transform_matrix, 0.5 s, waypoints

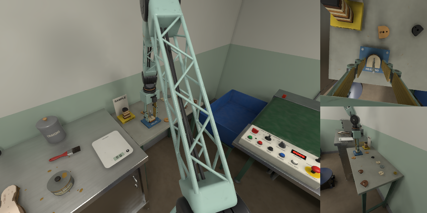R 708 -346 57, 0 0 -100, -1 -100 0, 66. Camera 45 152 779, 59 -53 -60, -67 -74 0
matrix: 1.000 -0.007 0.000 0.708 -0.007 -1.000 0.000 -0.346 0.000 0.000 -1.000 0.057; gripper: 0.066

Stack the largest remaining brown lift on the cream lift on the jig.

matrix: 1.000 -0.014 0.005 0.707 -0.014 -1.000 0.000 -0.356 0.005 0.000 -1.000 0.132
